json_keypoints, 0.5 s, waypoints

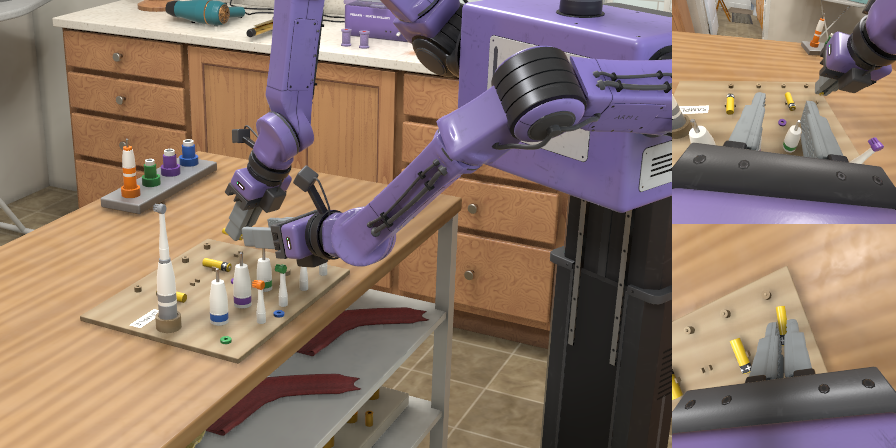R 384 -410 52, 17 -43 -89, -97 -21 -9, 9. L 453 -232 122, 14 -96 -25, -99 -15 -1, 42. Base. Camera 1300 1019 742, -57 -73 -37, -79 62 0
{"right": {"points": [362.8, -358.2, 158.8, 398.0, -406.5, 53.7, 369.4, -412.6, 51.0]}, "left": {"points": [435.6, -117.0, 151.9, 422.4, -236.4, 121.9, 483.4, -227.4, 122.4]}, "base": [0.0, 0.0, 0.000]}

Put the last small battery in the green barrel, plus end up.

{"right": {"points": [353.4, -445.8, 168.6, 381.2, -526.2, 82.9, 364.4, -512.0, 68.3]}, "left": {"points": [435.8, -117.9, 151.7, 422.6, -237.4, 121.5, 483.6, -228.3, 122.1]}}
